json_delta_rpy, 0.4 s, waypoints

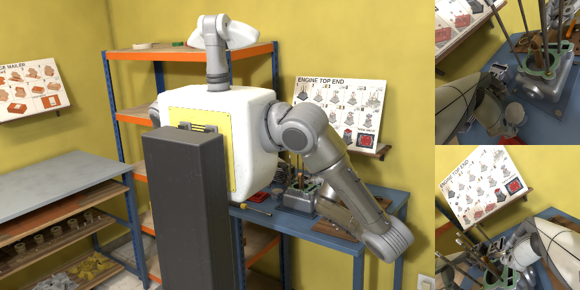R 589 -24 143, 31 87 -38, 94 -34 0, 1, tips 17 39 134, 17 62 135, 7 48 68, -12 47 61. L 625 171 67, -14 1 -99, -84 53 12, 65, tips 12 -10 134, 25 -92 135, 6 -91 135, -11 -93 131. Base. Camera -814 -707 817, 73 61 -31, 62 -78 -8

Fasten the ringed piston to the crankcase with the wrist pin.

{"right": {"position": {"x": -0.1, "y": -0.2, "z": 0.1}, "grip": 0.00, "thumb": {"thumb_x": -1.0, "thumb_y": 10.0, "thumb_z": -3.0}, "index": {"index_x": 1.9, "index_y": -9.9, "index_z": -3.7}, "ring": {"ring_x": 0.0, "ring_y": 0.1, "ring_z": 0.0}}, "left": {"position": {"x": -7.4, "y": -5.5, "z": -25.8}, "rotation": {"roll": 0.0, "pitch": 0.1, "yaw": -0.8}, "thumb": {"thumb_x": -0.2, "thumb_y": 0.3, "thumb_z": 0.0}, "index": {"index_x": 0.0, "index_y": 0.4, "index_z": 0.1}, "middle": {"middle_x": 0.1, "middle_y": -0.7, "middle_z": -0.1}, "ring": {"ring_x": 0.0, "ring_y": 0.2, "ring_z": 0.0}}, "base": {"forward": 0.1, "left": 0.0, "turn_left": 0.0}}
